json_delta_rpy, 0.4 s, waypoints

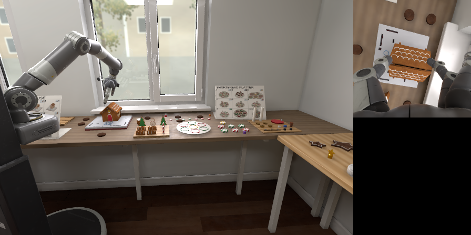R 660 25 198, -14 34 -93, 84 53 7, 91, tips 0 -64 176, 30 125 157, 0 50 178, -30 125 157. Base. Camera -480 -961 505, 90 31 -32, 32 -95 -1

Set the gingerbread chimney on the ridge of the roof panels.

{"arm": {"grip": 0.43, "thumb": {"thumb_x": 0.0, "thumb_y": 15.0, "thumb_z": 0.0}, "index": {"index_x": 0.0, "index_y": -0.1, "index_z": 0.1}, "middle": {"middle_x": 0.0, "middle_y": -12.0, "middle_z": 0.0}, "ring": {"ring_x": 0.0, "ring_y": -0.7, "ring_z": 0.3}}}
